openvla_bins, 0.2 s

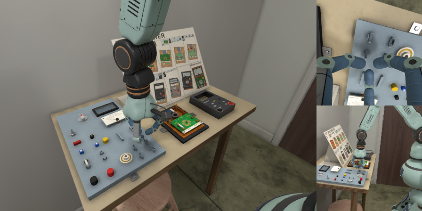R -47 92 518, 2 83 56, -94 21 -28, 15, tips 0 -16 133, 14 8 133, -13 8 133. Camera 399, -1 -83 -55

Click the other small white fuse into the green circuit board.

97 139 116 127 116 120 26 128 128 128 128 128 128 128 128 128
